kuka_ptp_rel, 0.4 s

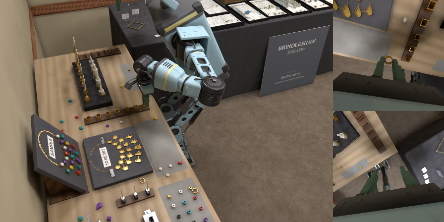R joints 157 69 -94 125 -59 107 -109, 346 -313 297, 1 0 -100, -18 -98 0, 61. L joints 118 96 -83 140 95 -95 54, 300 397 128, -1 1 -100, 17 -99 -1, 22. Torso joints 394. Base. Camera 432 1420 1033, -16 -71 -68, -98 21 2

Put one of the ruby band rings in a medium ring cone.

R: PTP_REL {A1 -0.02, A2 0.06, A3 -0.01, A4 0.07, A5 -0.02, A6 -0.02, A7 0.01}
L: PTP_REL {A1 4.43, A2 -20.06, A3 -3.10, A4 -3.09, A5 1.50, A6 -0.25, A7 17.10}
L: GRIP(0.0)
